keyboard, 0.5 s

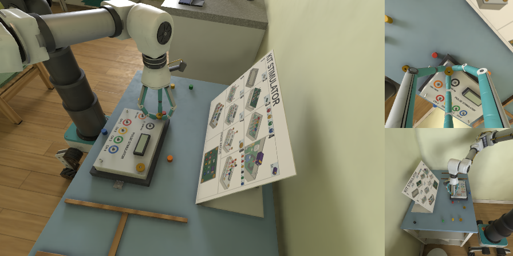R -72 493 438, 0 100 1, 0 1 -100, 18, tips 0 -15 199, 13 8 199, -14 7 199. Base. Camera 557, 6 78 62, 100 -8 0

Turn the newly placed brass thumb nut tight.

> q29 z7 thumb 0 -15 4 index 19 9 6 middle -19 9 6
